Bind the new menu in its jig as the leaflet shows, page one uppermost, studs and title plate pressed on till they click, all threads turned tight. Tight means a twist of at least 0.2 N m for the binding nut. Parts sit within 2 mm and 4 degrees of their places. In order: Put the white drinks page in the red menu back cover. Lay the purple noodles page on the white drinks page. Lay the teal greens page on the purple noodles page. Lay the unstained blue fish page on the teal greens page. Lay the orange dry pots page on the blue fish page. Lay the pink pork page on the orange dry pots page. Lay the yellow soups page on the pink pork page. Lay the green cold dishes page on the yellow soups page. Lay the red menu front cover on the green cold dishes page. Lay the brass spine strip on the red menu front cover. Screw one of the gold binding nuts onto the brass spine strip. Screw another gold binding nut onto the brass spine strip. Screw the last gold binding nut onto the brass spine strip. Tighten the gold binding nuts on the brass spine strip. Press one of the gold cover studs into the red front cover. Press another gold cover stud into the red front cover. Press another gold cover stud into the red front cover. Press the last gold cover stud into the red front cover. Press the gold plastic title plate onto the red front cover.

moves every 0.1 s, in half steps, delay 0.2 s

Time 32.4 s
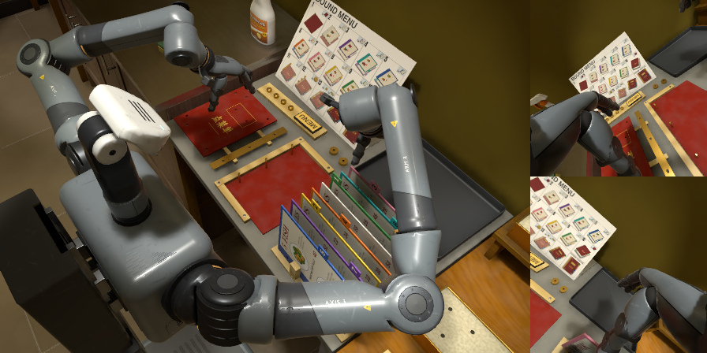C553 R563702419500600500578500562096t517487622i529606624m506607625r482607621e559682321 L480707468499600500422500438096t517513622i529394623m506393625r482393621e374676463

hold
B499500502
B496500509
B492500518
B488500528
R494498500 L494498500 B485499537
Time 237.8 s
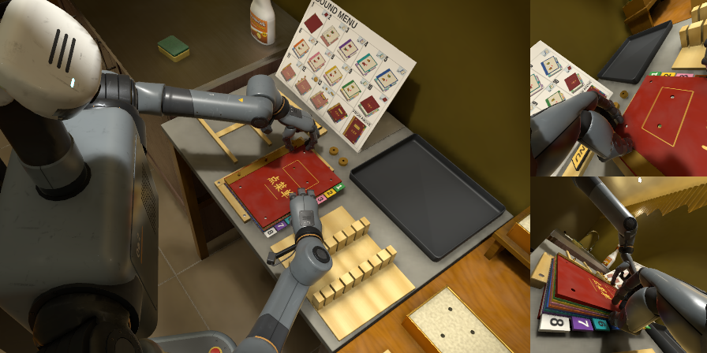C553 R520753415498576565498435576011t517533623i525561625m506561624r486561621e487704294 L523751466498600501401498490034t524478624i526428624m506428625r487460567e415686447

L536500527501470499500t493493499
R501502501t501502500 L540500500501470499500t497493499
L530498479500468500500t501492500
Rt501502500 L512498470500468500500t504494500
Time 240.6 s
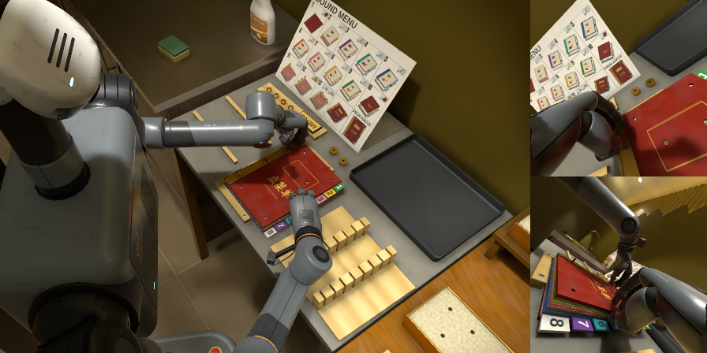C553 R520753415498576565498435576012t517533623i525561625m506561624r486561621e487704294 L520752467498600501424499435016t517470623i525438623m506437624r487459559e415700431

Rt501501500 L501504504500508500500e494490511
L500504503500548500500i499515494m500518491r500499498e479456550
L500504503500584500500
L500502503500564497500
hold
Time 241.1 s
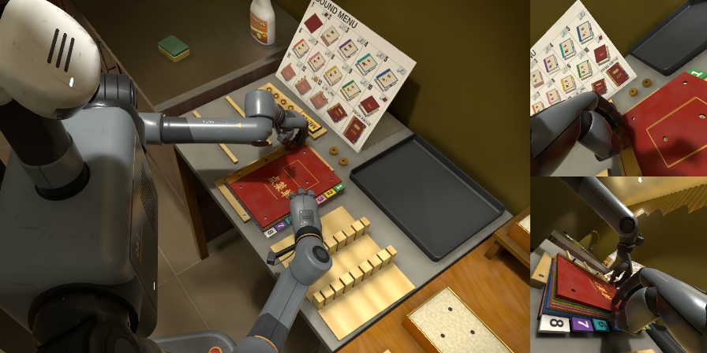C553 R520753415498576565498435576012t517532623i525561625m506561624r486561621e487704294 L520752467497600501415498447016t517469623i525438623m506437624r487458557e413696436

Rt501502500 L503502503500504500500
hold
hold
hold
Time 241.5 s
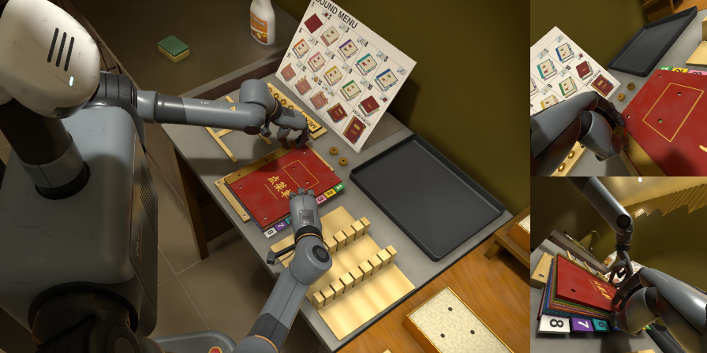C553 R520753415498576565498435576012t517532623i525561625m506561624r486561621e487704294 L519752467498600501404499472016t518469623i525438623m506437624r486458556e411688444

L501504501500536500500
L501504501500572500500
R500502503 L500502503499572499500
L501502504499540499500
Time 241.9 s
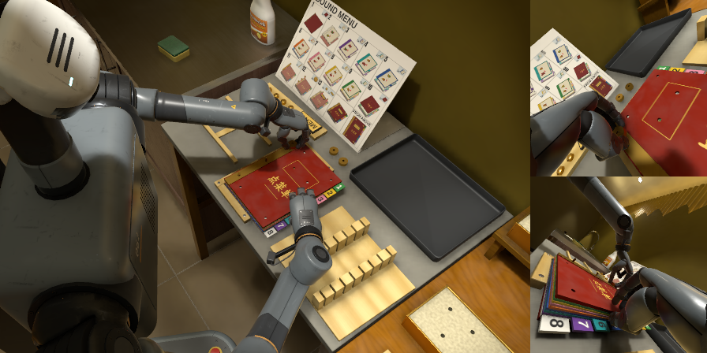C553 R520753415498576565497435576012t517532624i525561625m506561624r486561621e487704294 L519752467497600502402498482015t518469623i525438623m506437624r486458556e411685447

hold
hold
Rt502502500
hold
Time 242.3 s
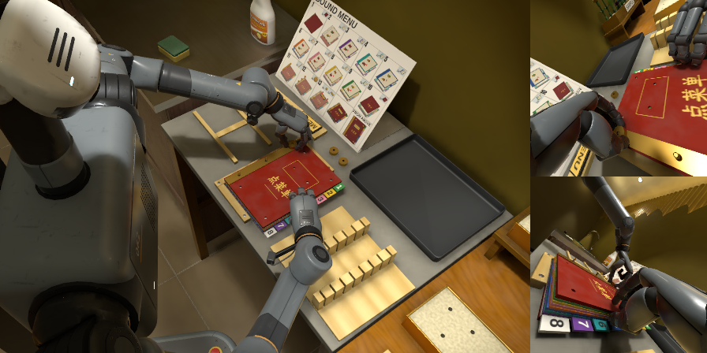C553 R520753415498576565498435576012t516532624i525561625m506561624r486561621e487704294 L519752467498600502401498515015t519469623i525438623m506437624r486458556e415673456

Lt501464483r500499500
L503502503501514499500
L501504501500544500500e528480517
Rt501502499 L501504504500570500500
L503502503499564499500
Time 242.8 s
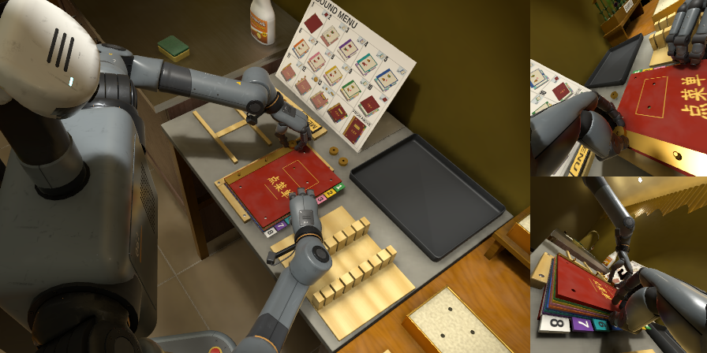C553 R520753415498576565498435576012t517532624i525561625m506561624r486561621e487704294 L519752467498600502402498519015t518469623i525438623m506437624r486457556e415672456

L504502501499534499500
hold
hold
hold
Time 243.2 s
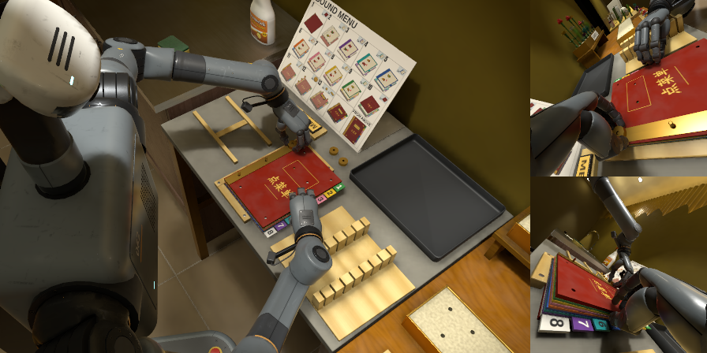C553 R520754415498576564498435576012t517532623i525561625m506561624r486561621e487704294 L518752467498600502416498555015t517469623i525438623m506436624r486457556e422671459

hold
Rt502502500 Lt501481494i499508498m500510496
Lt500499500i500501500m500501500
Lt500501500i500499500m500499500
L503500500t500500499i500498500m500498500
L501488501t500500499i500497500m500497500
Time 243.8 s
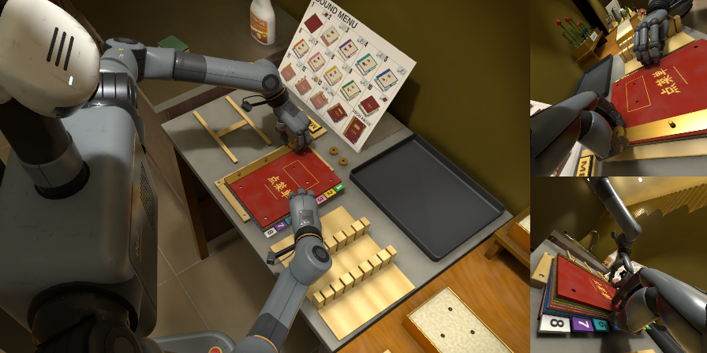C553 R520753415498576565498435576012t517532624i525561625m506561624r486561621e487703294 L519752467498600502417498555017t517471623i525438624m506436624r486457556e423671459

L501476501500498500500t500501499i500497500m500497500
L503478500500484500500t500506500i501493500m500494500r500502504
L501492501500466500500i501494501r500503506
L501498504500446500500m500497501r500502507
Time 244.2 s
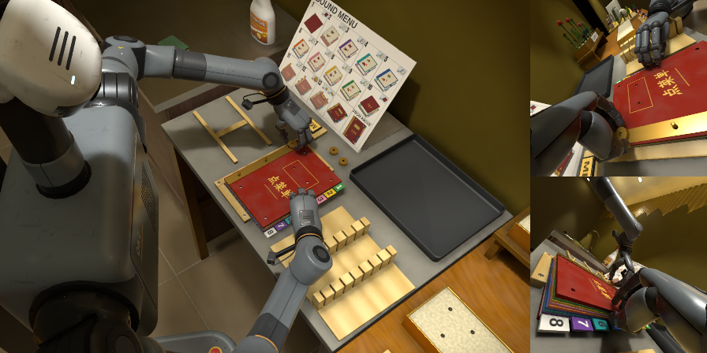C553 R520754415498576564498436576012t517532624i525561625m506561624r486561621e487704294 L519751467498600502417498555022t517473623i525435623m506434624r486457556e422670459

L503500503500432500500t500501501r500501506e463504489
L503500500501426499500i500499500r500500504
Rt501502499 L504498499501422499500e463578449
L504498501501420499500r500500501
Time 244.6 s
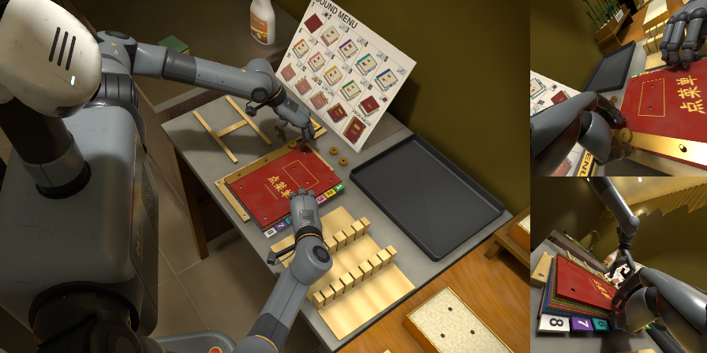C553 R520754415498576564498435576012t517533624i525561625m506561624r486561621e487704294 L520749468497600502404497527034t517479623i526429624m506428624r487460563e416668459

Rt500502500 L504500504501422499500m500499500r500500501
L504500504501436499500
L503500503500452500500
L501500501501474501500
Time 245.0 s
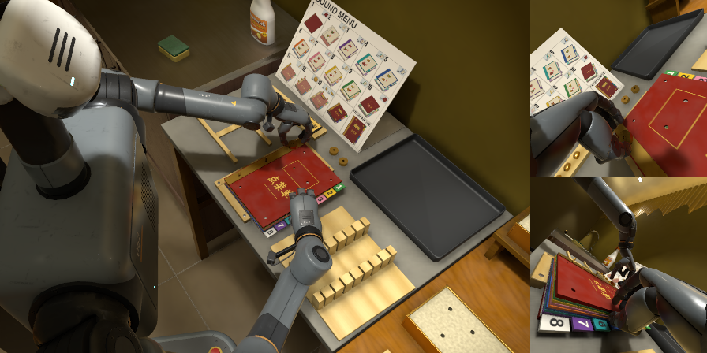C553 R520754415498576564498436576012t517532623i525561625m506561624r486561621e487704294 L521748468498600501407498463034t517479624i526428624m506428625r487460566e411685447

L499502501501490501500
Rt501502499
hold
hold
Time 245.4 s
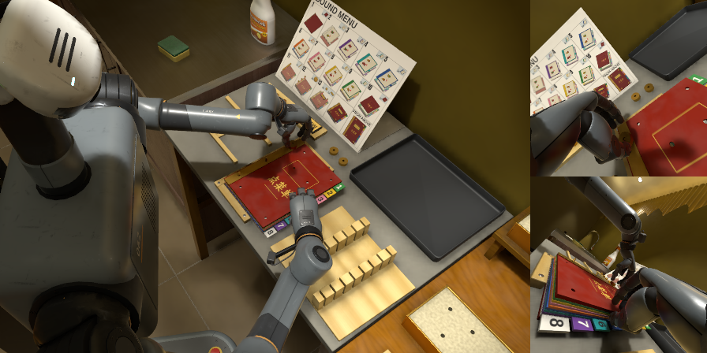C553 R520753415498576564498435576012t517533624i525561625m506561624r486561621e487704294 L521748468498600501418499443034t517478624i526428624m506428625r487460567e413692441

L500510500
L500518500
L500518500
L500514500
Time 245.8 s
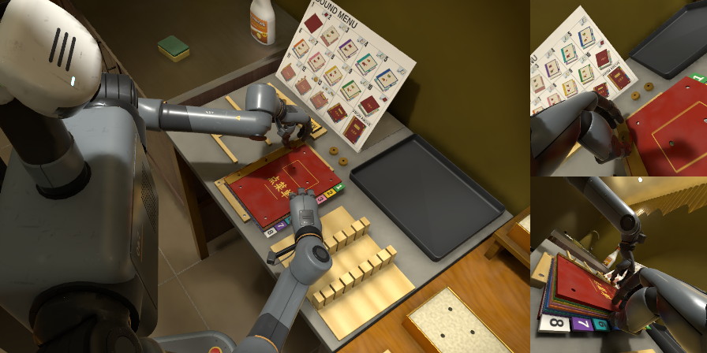C553 R520754415498576564498436576012t517533623i525561625m506561624r486561621e487704294 L521749468498600501418499443034t517479624i526428624m506428625r487460567e413692441

hold
hold
hold
Lt500498499
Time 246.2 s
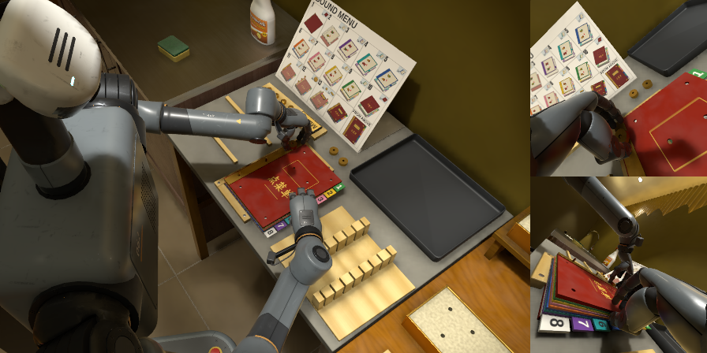C553 R520754415498576564498435576012t517533623i525561625m506561624r486561621e487704294 L521751468498600501418499443035t517480624i526428624m506428625r487460567e414693440

hold
Rt502502500
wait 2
Rt501502500 L507500504t500497500
L511502508m500501500
L513502510
L513502510t501495499
L509502511t501489499i500502500m500503499r500500499
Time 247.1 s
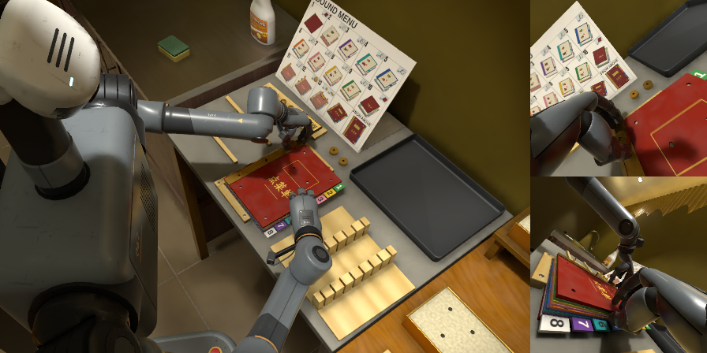C553 R520753415498576565498435576012t517532624i525561625m506561624r486561621e487704294 L522752469498600501418499443038t516483624i526428624m506429625r487460567e415693440

L503502511t502481497i500505499m500505498r500500497
L499500513t502472495i499509498m500508497
L497500514t502467492i499511497m500509497r500500497
L502500516t501471494i500506499m500505499r500500497
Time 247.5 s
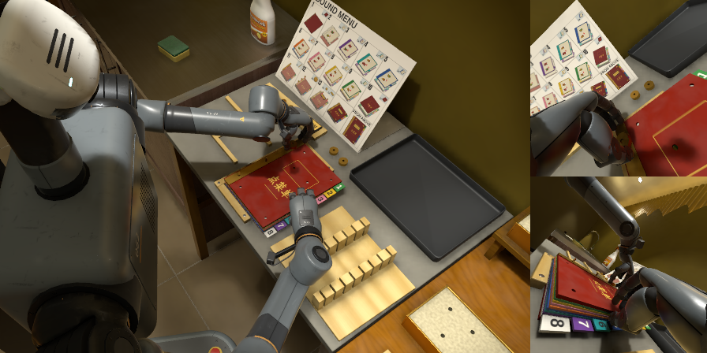C553 R520753415498576565497435576012t517532624i525561625m506561624r486561621e487704294 L522752470497600501418498443037t517486624i526431624m506433623r487460565e416693441

Lt499496500i501491502m500491503r500500503
Lt498496500
hold
Lt499490499
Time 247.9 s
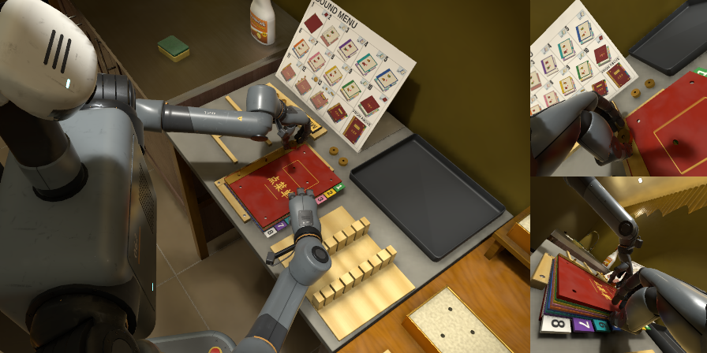C553 R520753415498576565497435576012t517532624i525561625m506561624r486561621e487704294 L521752470497600501418498443034t518484624i525433624m506433623r487460564e415693441

Lt499487498
Lt499486498m500499500
Lt499485498
Rt501502499 L503500506t499483498
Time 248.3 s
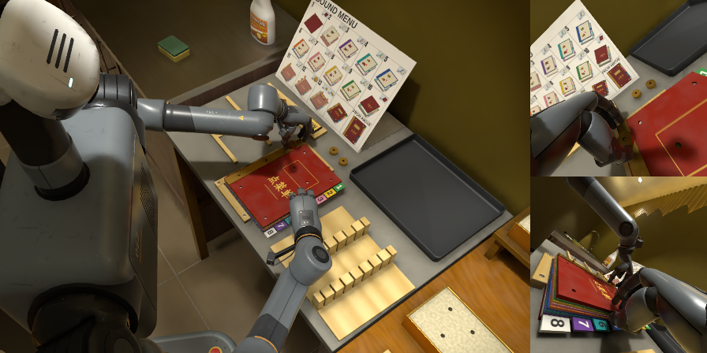C553 R520753415498576565498435576012t517533624i525561625m506561624r486561621e487704294 L522752471497600501418498443041t517486624i526428624m506428624r487460566e415693441

L497500500t499482498
L491500494t499481497
L491500494t500482497
L494500497i500502500
hold
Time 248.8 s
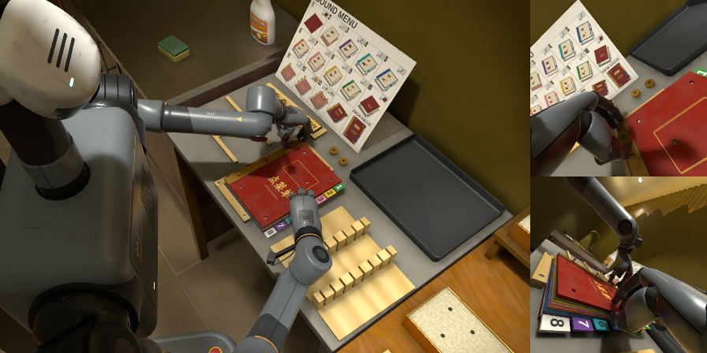C553 R520753415498576565498435576012t517533623i525561625m506561624r486561621e487704294 L521752469498600501418499443036t516480624i526427624m506428624r487460566e414693440

L501500501
Lt501492498i500502500
Lt502493498
hold
Lt502494499
Lt502495499
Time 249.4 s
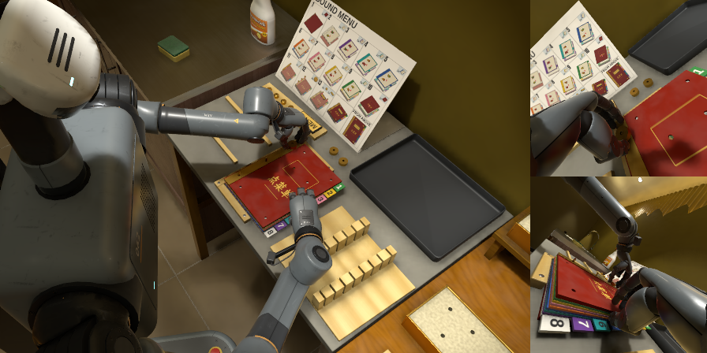C553 R520753415498576564498435576012t517532623i525561625m506561624r486561621e487704294 L520752469498600501418499443030t516475623i526428625m506428624r487460566e412693440

L507500499
L510500496t502496499
Rt501503500 L510500496
Lt503496500
Lt503496500
Lt503496500
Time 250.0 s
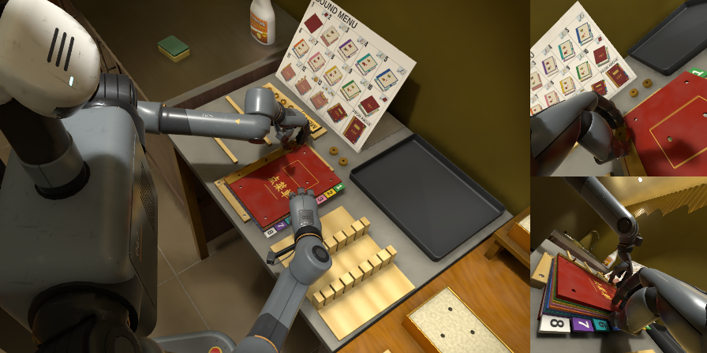C553 R520753415498576564497436576012t517532623i525561625m506561624r486561621e487704294 L520752468498600501418499443031t516476623i526429624m506428624r487460566e413693440

L504502501i500499500
L509500506
L514500508t502496499
L517502511t502495499i500499500
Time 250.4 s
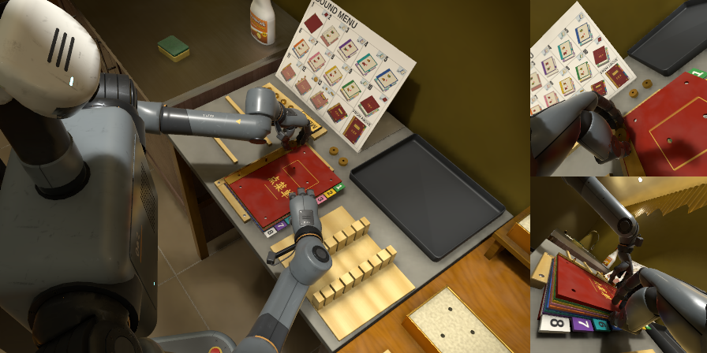C553 R520753415498576564498435576012t517533624i525561625m506561624r486561621e487704294 L521752468498600501418499443033t517478624i526429624m506428624r487460566e414693440

L517502511
L511500511t502489499
L506500511t502486499
L503502514t502483498
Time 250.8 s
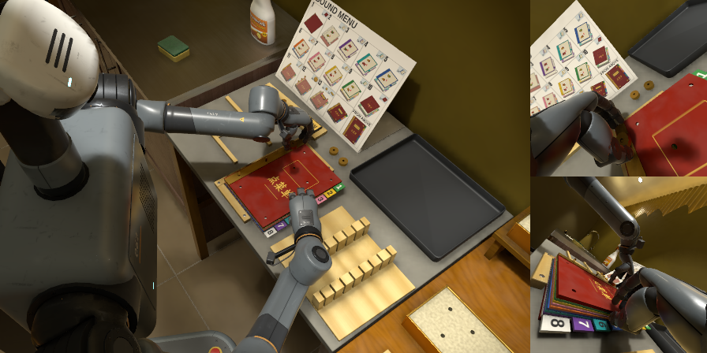C553 R520753415498576565497435576012t517533624i525561625m506561624r486561621e487704294 L523752469497600501418498443042t517486624i526428624m506428624r487460566e416694440

L500502514t501481498
Lt500480497
Rt501502499 Lt500479497
Lt499478497
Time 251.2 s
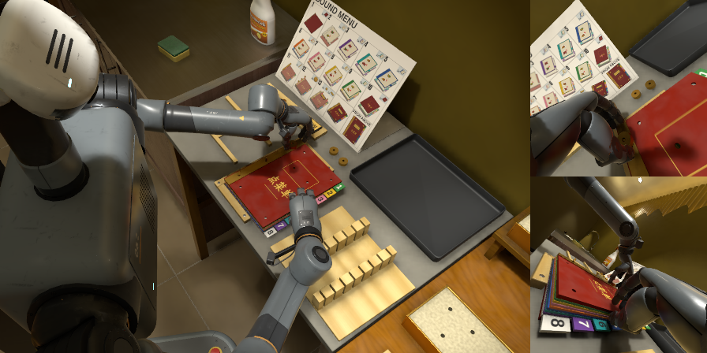C553 R520753415498576565497435576011t517533624i525561625m506561624r486561621e487704294 L522752470497600501418498443041t519486624i526428624m506428624r487460566e416693441

Lt499477496
Lt499476496
Rt501501500 Lt499475495
Lt499474495
Lt499473494
Lt499473494i500501500
L500500506t499472494
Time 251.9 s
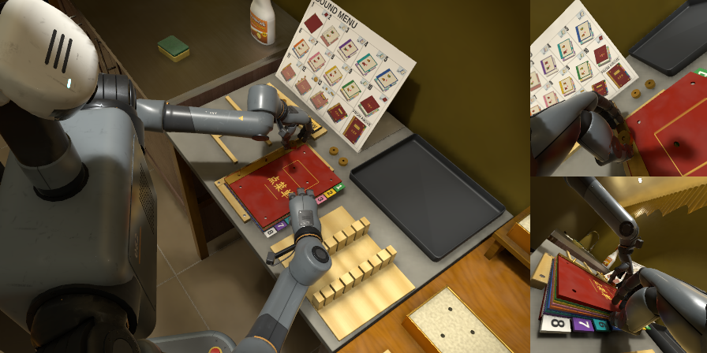C553 R520753415498576565497435576012t517532623i525561625m506561624r486561621e487704294 L522752470497600500418498443040t518484624i526427625m506428624r487460566e415693441

L493500499t500472493i500502500
L493500496t501473494
L497500497i499507499
Rt501502500 L500500500t502479494i499511499
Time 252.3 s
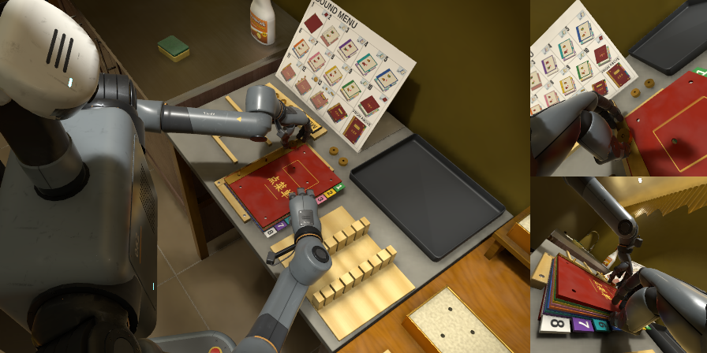C553 R520753415498576565498435576012t517532624i525561625m506561624r486561621e487704294 L520752469498600501418498443036t515478624i526423625m506428624r487460566e414693440

Lt502482494i499514498
Lt503483495i499516498
Lt503484495i498518497
Rt502503500 L503500503500502500500t503485495i498519497
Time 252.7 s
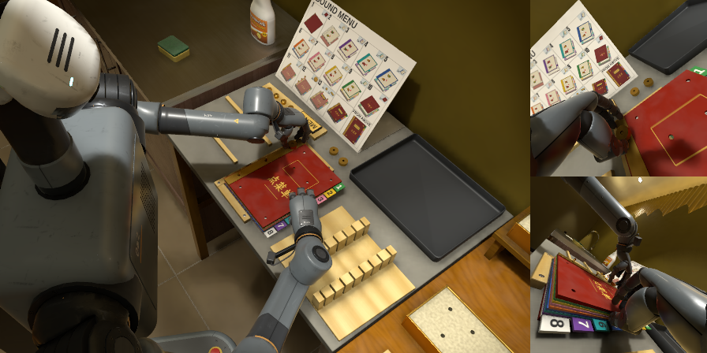C553 R520753415498576565498435576012t517532624i525561625m506561624r486561621e487704294 L519752469498600501418499443033t515473623i527419626m506428624r487460566e413693439

Lt504486496i498521497
Rt501503499 L503500500t504486496i498522496
L506500497t504486496i498523495
Rt501502499 L508500494t504486497i498524495
L508500491t504486497i498524494
